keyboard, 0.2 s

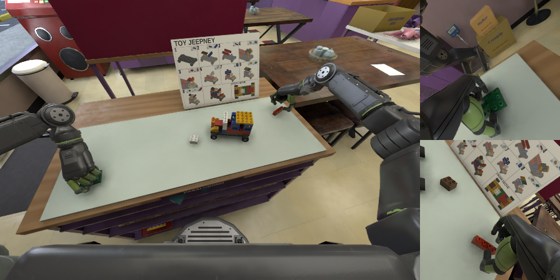R 335 440 541, 1 100 -1, -64 1 77, 22, tips 17 21 107, 17 72 108, 6 44 74, -10 41 66, -21 39 60. L -408 465 190, 0 100 -1, -36 1 93, 30, tips 16 -16 107, 16 -78 108, 6 -43 73, -10 -40 62, -22 -40 56. Base. Head 0 52. Camera 476, 0 79 61, 100 0 0

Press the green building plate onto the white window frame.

L> r6 ring 0 0 1 little 0 1 1
